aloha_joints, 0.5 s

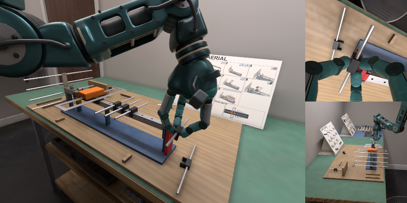R joints 38 9 104 -24 -93 -131, 351 -248 130, 2 16 -99, 5 99 16, 14, tips 0 -19 152, 11 6 151, -13 7 151. Torso joints 798. Base. Camera 65 -361 315, 77 51 -38, 56 -82 5
[0.670, 0.160, 1.807, -0.427, -1.621, -2.278, 0.10, 0.000, -0.019, 0.152, 0.011, 0.006, 0.151, -0.013, 0.007, 0.151, 0.798, 0.000, 0.000, 0.000]

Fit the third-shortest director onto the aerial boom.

[0.346, 0.003, 2.066, -0.630, -1.712, -1.997, 0.00, 0.000, -0.007, 0.146, 0.009, 0.002, 0.149, -0.007, -0.002, 0.146, 0.798, 0.000, 0.000, 0.000]
